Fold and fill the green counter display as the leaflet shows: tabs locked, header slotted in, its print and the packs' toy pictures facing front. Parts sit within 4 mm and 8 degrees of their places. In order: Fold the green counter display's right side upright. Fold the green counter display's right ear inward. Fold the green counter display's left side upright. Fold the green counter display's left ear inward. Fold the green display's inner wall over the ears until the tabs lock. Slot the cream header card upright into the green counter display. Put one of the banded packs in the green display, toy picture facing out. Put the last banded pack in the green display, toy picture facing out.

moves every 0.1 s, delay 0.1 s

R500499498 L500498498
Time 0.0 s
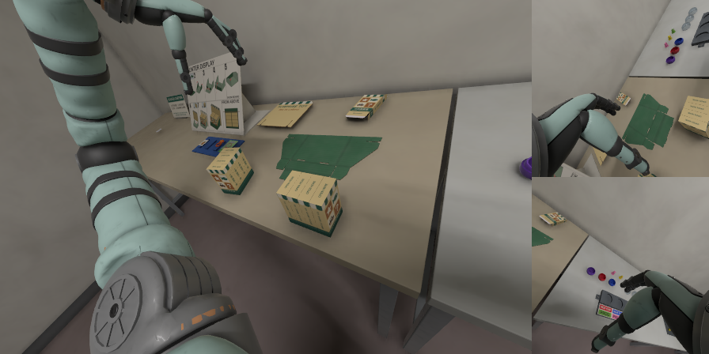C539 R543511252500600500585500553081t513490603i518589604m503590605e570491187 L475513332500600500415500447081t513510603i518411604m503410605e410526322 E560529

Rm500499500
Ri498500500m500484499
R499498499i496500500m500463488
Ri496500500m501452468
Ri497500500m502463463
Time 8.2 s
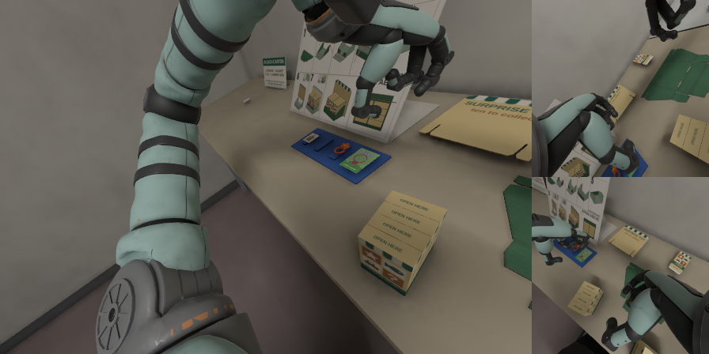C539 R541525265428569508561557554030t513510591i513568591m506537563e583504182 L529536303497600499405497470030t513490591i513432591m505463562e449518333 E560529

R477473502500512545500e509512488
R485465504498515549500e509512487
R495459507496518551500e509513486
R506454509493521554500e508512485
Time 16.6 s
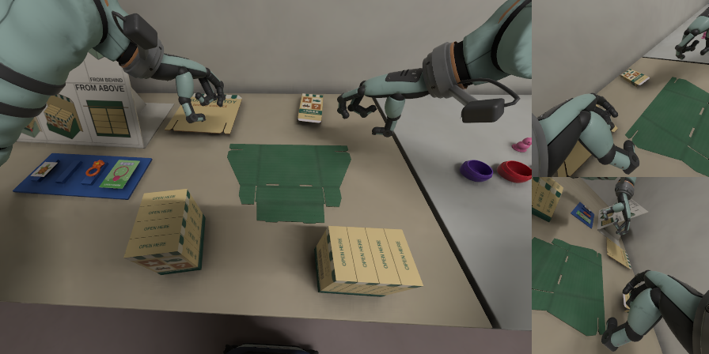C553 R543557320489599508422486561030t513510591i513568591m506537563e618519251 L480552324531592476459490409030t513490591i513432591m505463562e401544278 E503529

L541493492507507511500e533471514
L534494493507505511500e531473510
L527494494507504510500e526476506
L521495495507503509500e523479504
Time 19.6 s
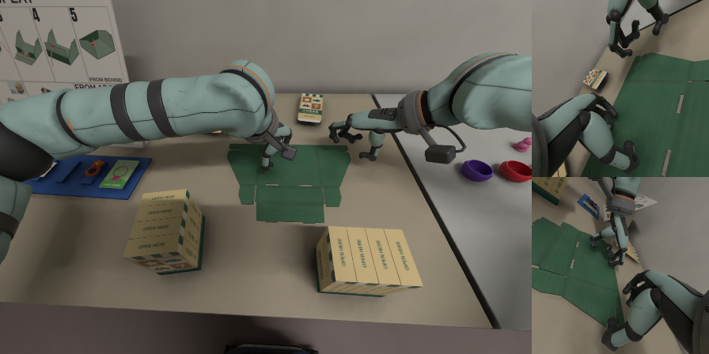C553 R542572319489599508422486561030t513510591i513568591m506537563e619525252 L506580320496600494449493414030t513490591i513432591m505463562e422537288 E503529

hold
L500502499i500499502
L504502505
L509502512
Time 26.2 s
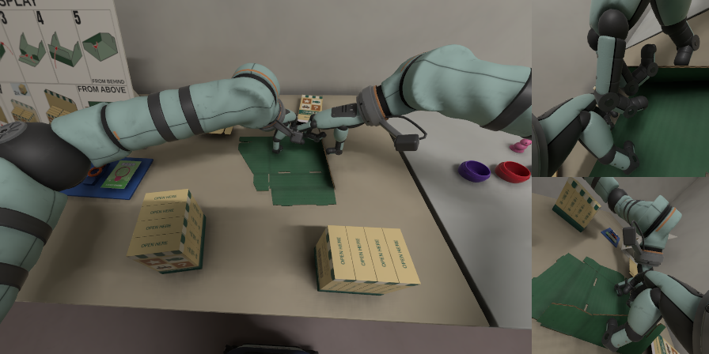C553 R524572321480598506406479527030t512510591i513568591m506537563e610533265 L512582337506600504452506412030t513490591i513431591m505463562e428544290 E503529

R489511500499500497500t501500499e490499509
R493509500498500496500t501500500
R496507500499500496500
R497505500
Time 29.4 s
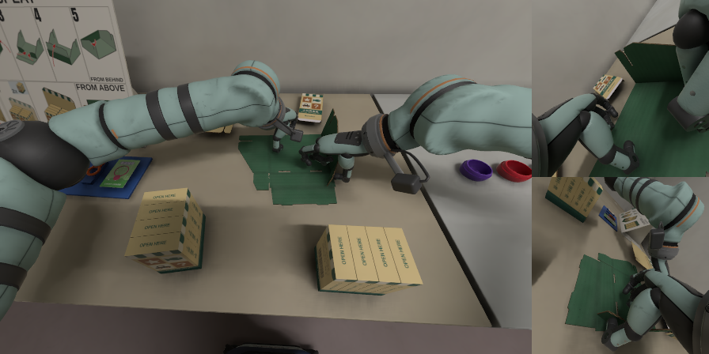C553 R527576309491599505417490555030t513510591i513568591m506537563e614524259 L512581337506600504452506412030t513490591i513431591m505463562e428544290 E503529

R490499515500519500500
R494500517500519500500
R498500519501518500500
R501500519501518500500 Lt504504500
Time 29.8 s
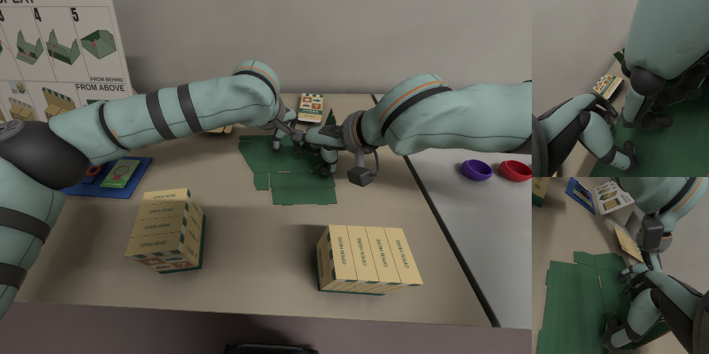C553 R523576316494600508436490576031t513509591i513568591m506537563e607522265 L512581337506600504452506412030t513490591i513431591m505463562e428544290 E503529

R505500517500519500500t500501500
R508500515500518500500
R510501513500517500500e494497504
R510501510500515500500e495497503
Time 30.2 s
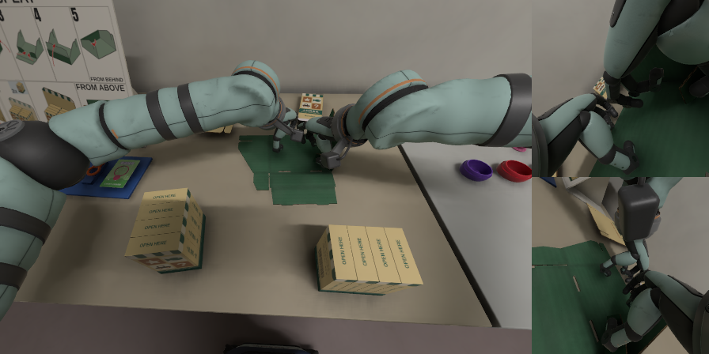C553 R525577323496599509459490591030t513510591i513568591m506537563e603521268 L512581337506600504452506412030t513490591i513431591m505463562e428544290 E503529

R506501505501509500500e495499503
R501500500e498501502
R494498493500494500500
R490498486500487500500 L501507499
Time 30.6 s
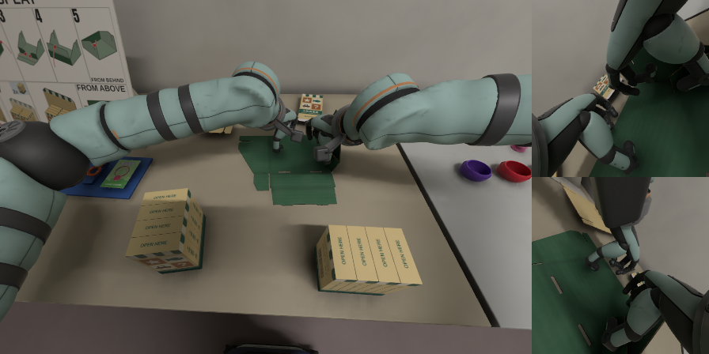C553 R527577326497599511473489596030t513510591i513568591m506537563e602520269 L512581337506600504452506412030t513490591i513431591m505463562e428544290 E503529

R491497481500484500500 L501501499
R495496478499485500500 L499494497501501499500
R501492480 L489491489503506499500
R504487485500500500500 L477489481504512499500t499499500
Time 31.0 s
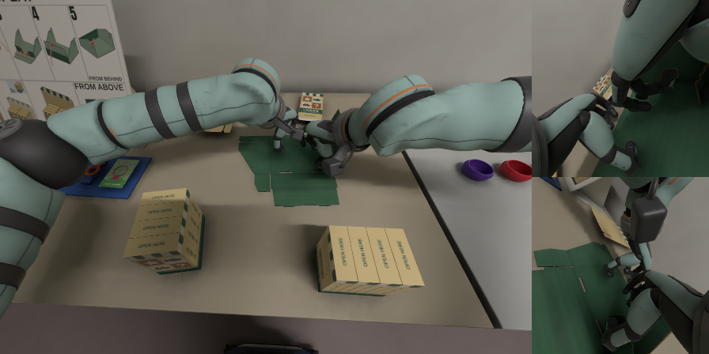C553 R524576318495599509453490588030t513510591i513568591m506537563e605520265 L512580336506600503452506413033t516493591i513431591m505463562e427543289 E503529

R502482495501502500500 L472491477504514499500t497497500
R499481507501501501500 L472493478504515499500
R498490524499501500500 L475497481503515499500
R499501537498500500500 L479500483502515499500
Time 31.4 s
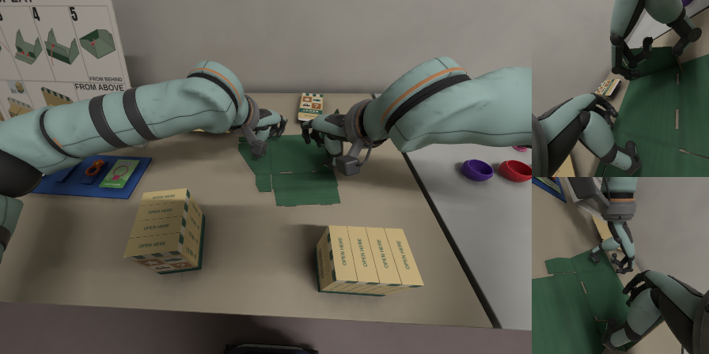C553 R525569316494599510453488588030t513510591i513568591m506537563e607517263 L502576328509599509436512424031t514491591i513431591m505463562e412543285 E503529

R500512541497500500500 L482504486501516500500t499499500
R500517537497500501500e482513518 L486507489500515500500
R500520525498500501500 L493504494499509500500
R500520514
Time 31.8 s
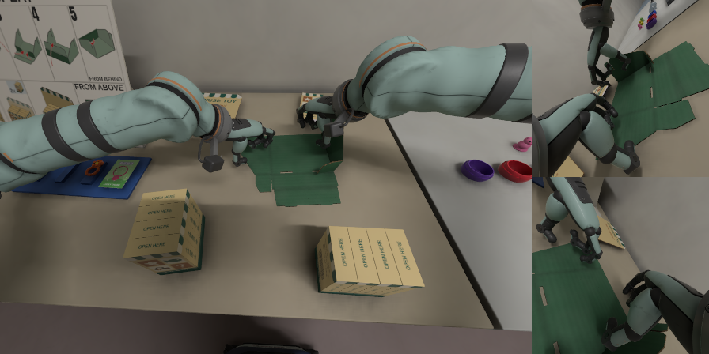C553 R525573333494600505453492588030t513510591i513568591m506537563e600521269 L494578322512599509420515441030t513490591i513431591m505463562e401545278 E503529

R501516505500500500500 L500499498
R501512501
R500509499
R499508499
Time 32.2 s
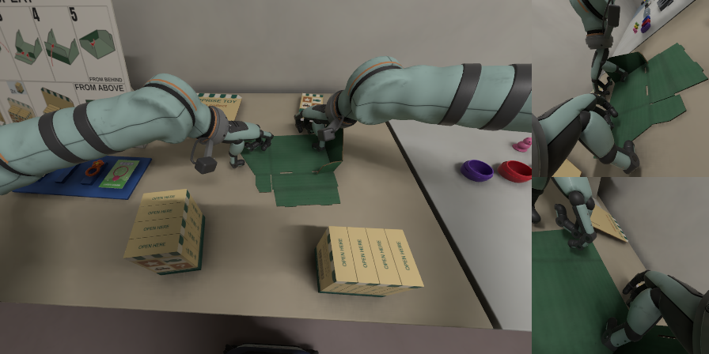C553 R525581337494600504453493588030t513510591i513568591m506537563e598525272 L493579321511599508419514443030t513490591i513431591m505463562e401546278 E503529

R500509499
Rt501499500
Rt502498500
hold
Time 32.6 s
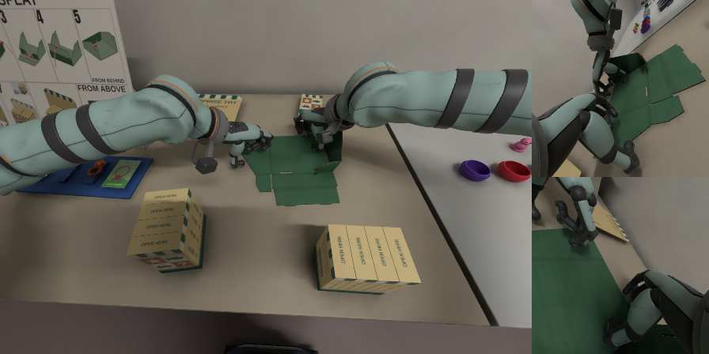C553 R525582337494600505453493588028t512512590i513568591m506537563e598526273 L493579322512599508419514443030t513490591i513431591m505463562e401546279 E503529

R500508500500500501500t502497501
hold
Rt502496501 L501500501
L501500502
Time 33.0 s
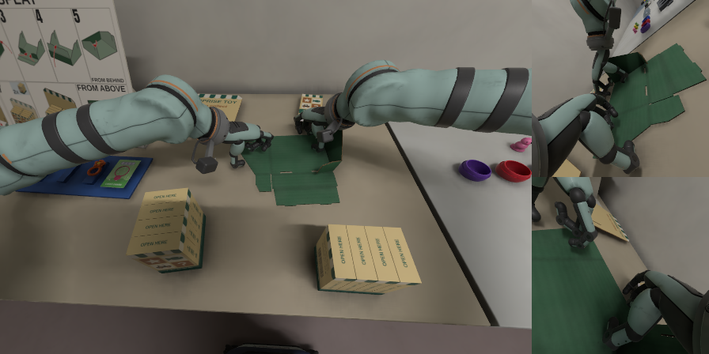C553 R525581337494600504453494588028t512512590i513568591m506537563e598526273 L493579322512599508419514443030t513490591i513431591m505463562e401546279 E503529

hold
Rt503496501
hold
hold
L501504498500498500500
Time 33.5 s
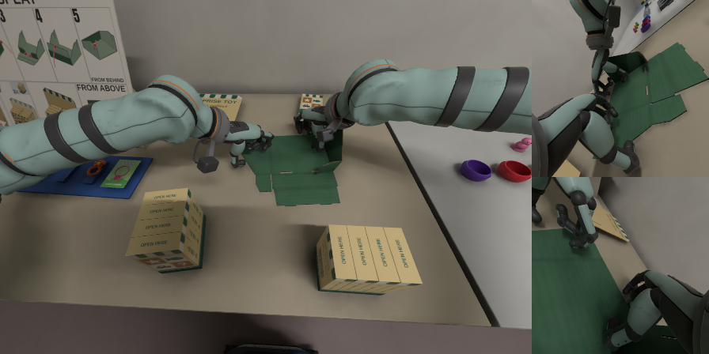C553 R525581337494600504453494588029t512511591i513568591m506537563e598526273 L494579322512599508419514443030t513490591i513431591m505463562e401546279 E503529

R500509499 L503509496500497500500
L505506498500498500500
Rt504496501 L506502501t499500500
L508502504t500501500
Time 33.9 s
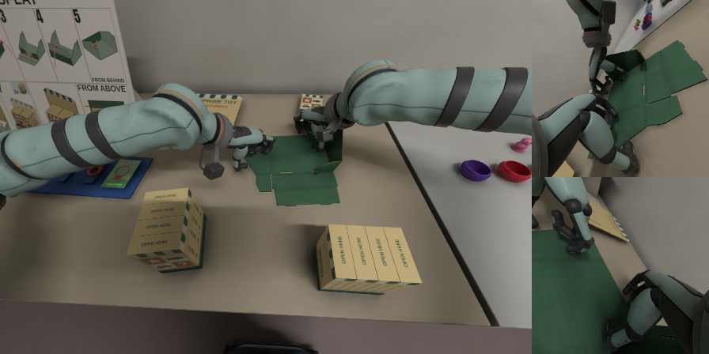C553 R525581338494600504453494588029t512511591i513568591m506537563e598526273 L495581322511599508421514441029t512489591i513431591m505463562e402547280 E503529

L508502505
L506502504t501500500
Rt505495500 L504502503t502498500
L503500502t502497499
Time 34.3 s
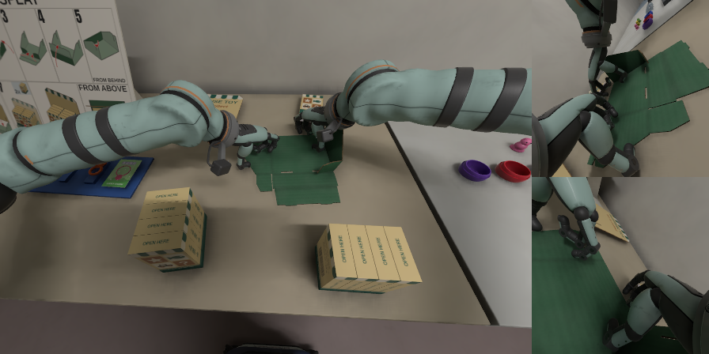C553 R525581338494600504453494588029t511510591i513568591m506537563e598526274 L497581323511599508421514441033t512493591i513431591m505463562e405548282 E503529

L503497501
Rt506496500 L504493501t502496499
Rt506496500 L505489501t501495498
L507487500
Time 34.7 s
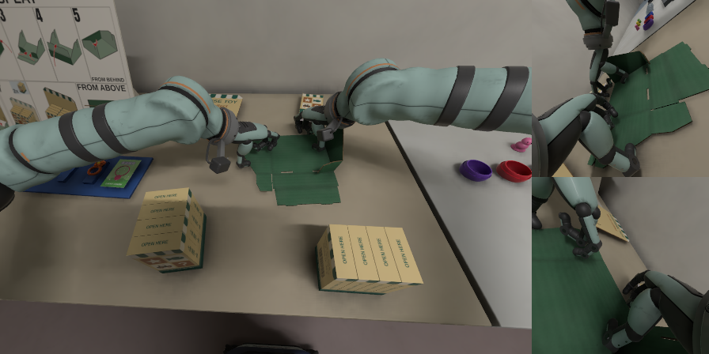C553 R525581338494600504453494588030t512510591i513568591m506537563e598526273 L497579323511599508421514441033t513493592i513431591m505463562e405547281 E503529

Rt507496500 L509486500t501494498
L511487500t501493497
L511488500t502493497
L504491498
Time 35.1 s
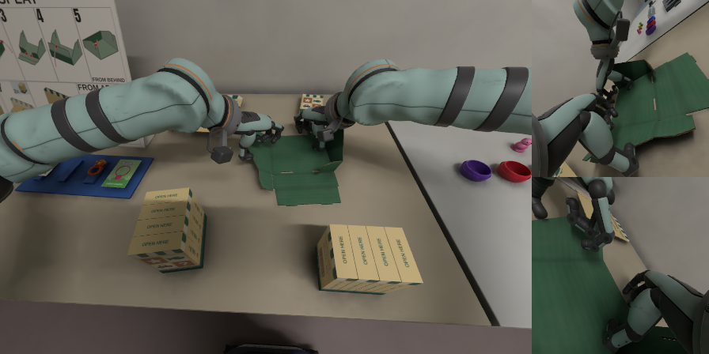C553 R525581338494600504453494588030t511510591i513568591m506537563e599526273 L499573323511599508421514441031t512491591i513431591m505463562e407544282 E503529

Rt508496500 L495497496t502495498
L486509496
L483519496t500503501
L489520499t499505501e492509495
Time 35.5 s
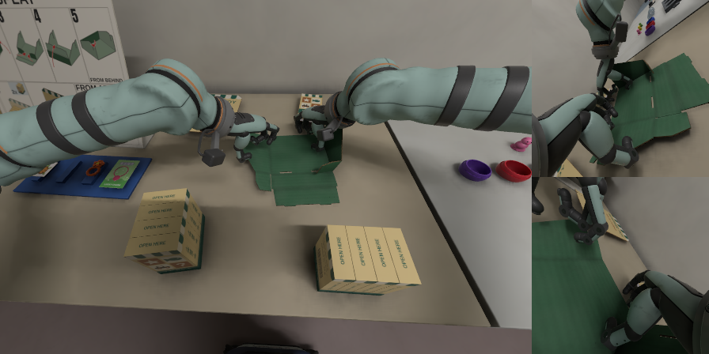C553 R525581338494600504453494588030t514510591i513568591m506537563e598526273 L495575321511599508421514441025t514485589i513431591m505463562e403543280 E503529

L499516502
L510508503500503500500
Rt505496500 L516499504500506500500
L514491502500507500500
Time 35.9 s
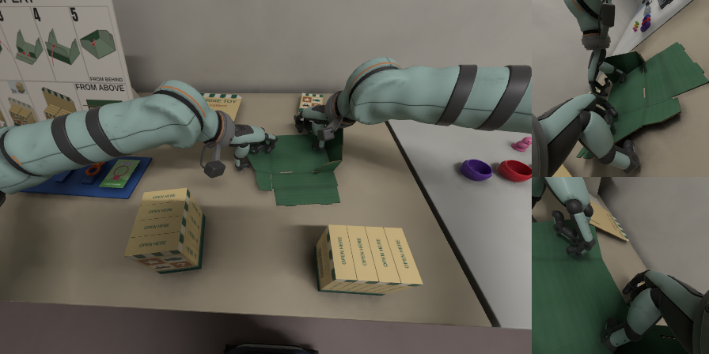C553 R525581337494600504453494588030t514510591i513568591m506537563e598525273 L497580322512599508419514443030t513489591i513431591m505463562e402546280 E503529

L510485499501508499500
L511483498501510497500
L513484498501511497500
Rt505496500 L515487498501511498500
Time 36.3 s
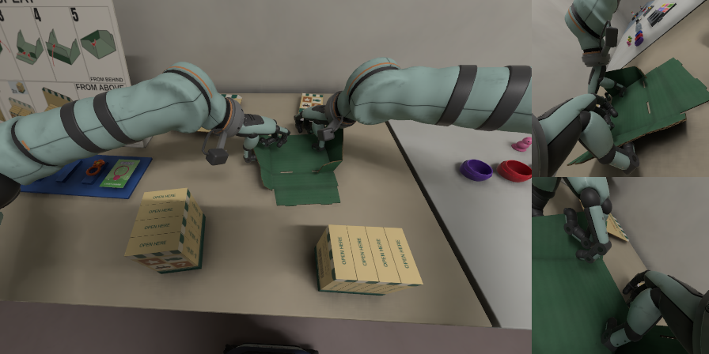C553 R525581337494600504453494588030t513510591i513568591m506537563e598525273 L502575322515599507412517455030t513490591i513431591m505463562e406545282 E503529

L517490498501511498500
L518493498501509498500
L518497499501506498500
L518502500
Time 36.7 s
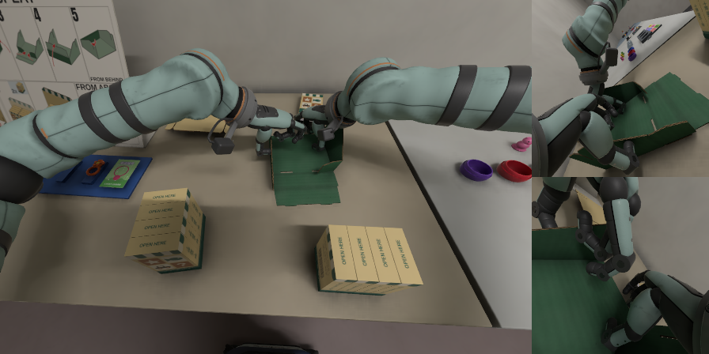C553 R525581337494600504453494588030t513510591i513568591m506537563e598525273 L510571321519598507407520469030t513490591i513431591m505463562e412546285 E503529

L517505500
Rt505496500 L513508500499500502500
L510511500499500503500
L507510500499500504500
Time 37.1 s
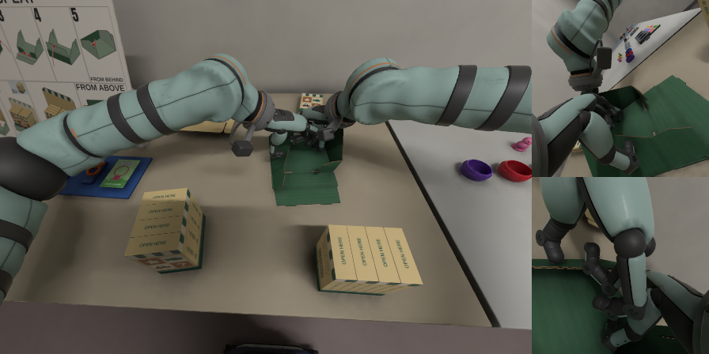C553 R525581337494600504453494588030t513510591i513568591m506537563e598525273 L516574321518598506406518470030t513490591i513431591m505463562e418547287 E503529

L504507501499499504500
Rt505496500 L503506501
L501504500
L498499500500500497500t501500500
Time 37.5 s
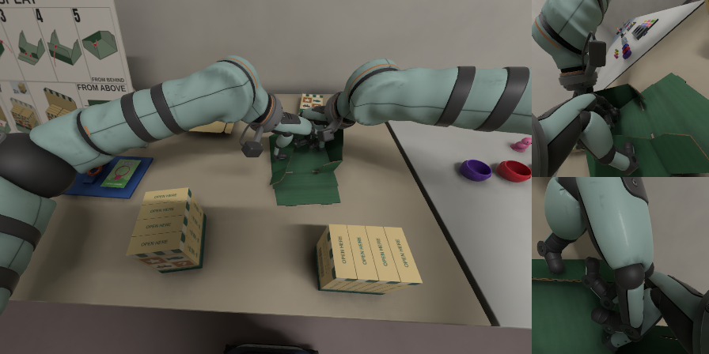C553 R525581338494600504453494588030t512510591i513568591m506537563e598526273 L518576321513599505406514469030t512490591i513431591m505463562e422547289 E503529

L494493501501500495500
L488489500502500495500
L483488499
L480493499499500501500
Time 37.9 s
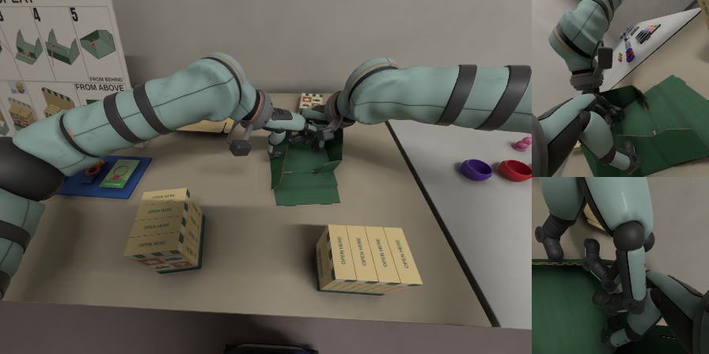C553 R525581337494600504453494588030t513510591i513568591m506537563e598525273 L514572321519598506407520470030t513490591i513431591m505463562e417547287 E503529

Rt504496500 L481499499498500504500
L488500500
L495499500
L498499500500500501500
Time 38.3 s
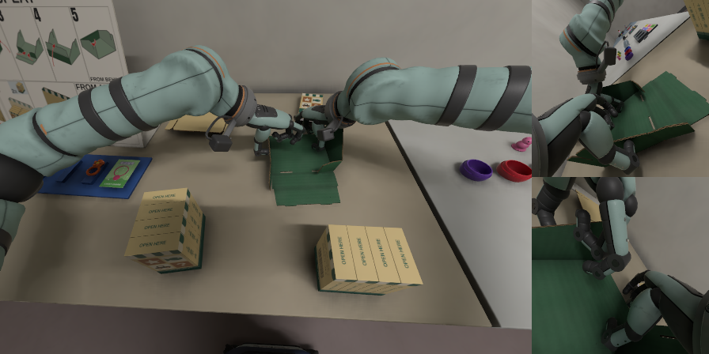C553 R525581337494600504453494588030t513510591i513568591m506537563e598525273 L507572321515599505406516470030t513490591i513431591m505463562e412546285 E503529

hold
hold
L499502484499499501500
L498505469499498502500
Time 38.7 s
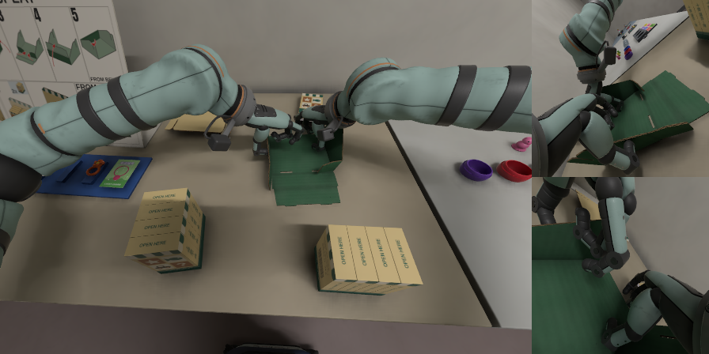C553 R525581337494600504453494588030t513510591i513568591m506537563e598525273 L507572320514599505406515469030t513490591i513431591m505463562e412545285 E503529

L498509471499496503500
Rt504496500 L498512481499493503500
L503509489498489502500
L509503494499486501500
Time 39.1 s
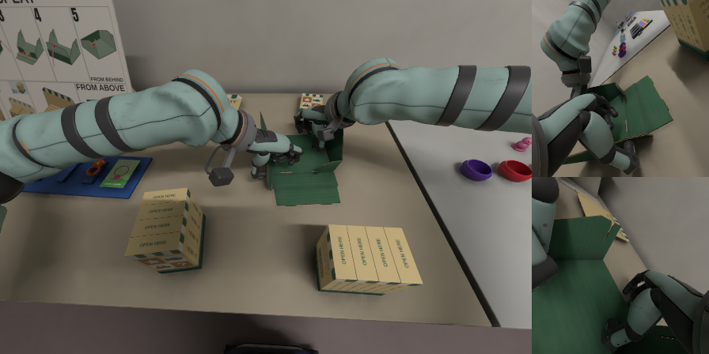C553 R525581337494600504453494588030t513510591i513568591m506537563e598525273 L506576309510599505409511461030t513490591i513431591m505463562e409544283 E503529

L513500499500484501500
L515499504500482500500
L514499510500482500500t499500500
L512499513500482500500
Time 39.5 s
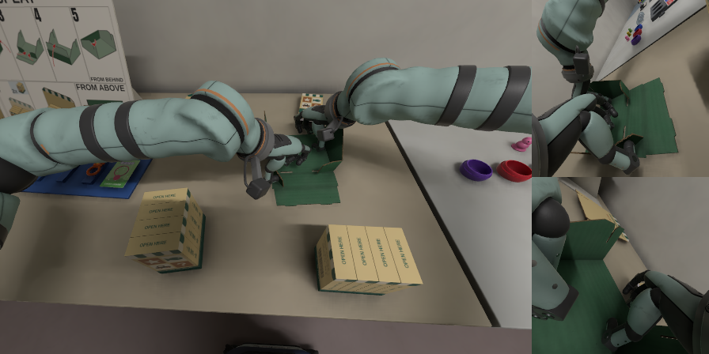C553 R525581337494600504453494588030t513510591i513568591m506537563e598525273 L512576309508599506421510439030t513490591i513431591m505463562e415541286 E503529

L509499515500482500500
L505500517500481500500
Rt504496500 L501501519500481500500t500499500
L498500519501482500500
